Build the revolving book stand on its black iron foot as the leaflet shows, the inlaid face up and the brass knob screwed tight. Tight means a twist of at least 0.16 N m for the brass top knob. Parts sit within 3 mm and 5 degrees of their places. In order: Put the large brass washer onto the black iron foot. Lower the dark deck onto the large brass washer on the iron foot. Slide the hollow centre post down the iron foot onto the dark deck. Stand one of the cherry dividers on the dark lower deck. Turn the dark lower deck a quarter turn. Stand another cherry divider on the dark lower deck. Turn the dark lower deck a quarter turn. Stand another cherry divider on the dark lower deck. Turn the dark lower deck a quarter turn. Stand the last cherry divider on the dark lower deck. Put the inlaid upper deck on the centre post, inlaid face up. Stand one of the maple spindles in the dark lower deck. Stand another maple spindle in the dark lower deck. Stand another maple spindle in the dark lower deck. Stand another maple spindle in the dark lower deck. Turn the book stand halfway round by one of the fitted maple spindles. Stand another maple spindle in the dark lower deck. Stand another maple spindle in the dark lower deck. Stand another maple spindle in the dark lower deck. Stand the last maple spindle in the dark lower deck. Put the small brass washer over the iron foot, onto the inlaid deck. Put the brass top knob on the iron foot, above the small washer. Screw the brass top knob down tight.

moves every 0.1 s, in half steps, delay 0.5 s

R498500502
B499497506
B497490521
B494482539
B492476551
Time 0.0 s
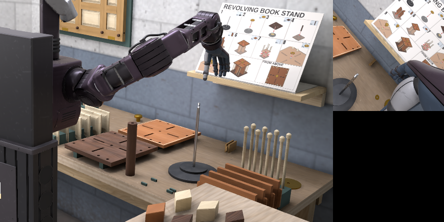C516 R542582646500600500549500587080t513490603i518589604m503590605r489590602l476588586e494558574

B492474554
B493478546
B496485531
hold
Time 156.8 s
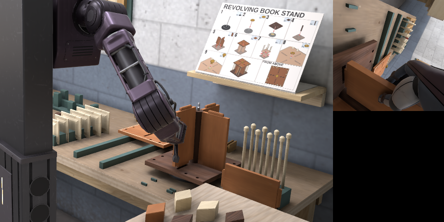C516 R519639647557538573420510558006t513528604i519547606m504547605r489546602l477545592e498587546

hold
hold
R500500504502502500500
R502502504504504500500
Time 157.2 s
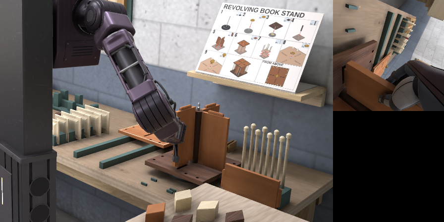C516 R519640647558538572420509559006t513528604i519547605m504547605r489546602l477545592e497587546

hold
R500502502
R498508502
R498514502
R498516502
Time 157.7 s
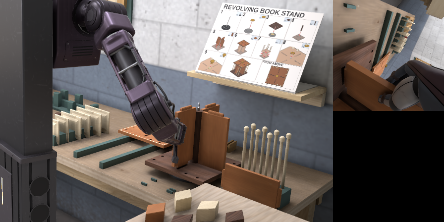C516 R519640647558538572420508560006t513528604i519547605m504547605r489546602l477545592e496589547

R498516502
hold
hold
hold
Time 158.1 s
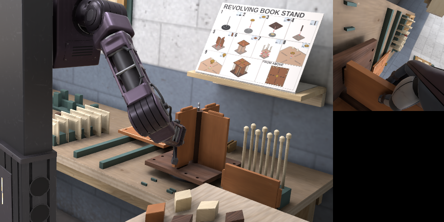C516 R520641647559537572421507561006t513528604i519547605m504547605r489546602l477545592e494590547

hold
hold
R500500500
hold
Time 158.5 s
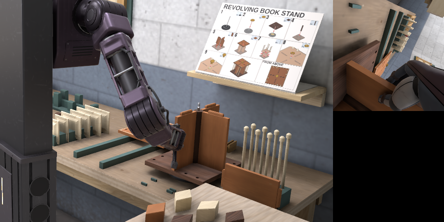C516 R519644647559537572421507561006t513528604i519547605m504547605r489546602l477545592e493592548

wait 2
Rt499516494i498488495m500498499r501498499l501499500
Rt501500500i500499500m500499500r500499500l501500500
Rt500498500i501502500m500502500r500502500l500502500
Rt500497500i501504500m500505500r500504500l499504500
Rt500493499i500510499m500508499r500512500l500514500
Rt499493499i500511499m500509500l500509500
Rt500496500i499507500
Ri499502500l500504500
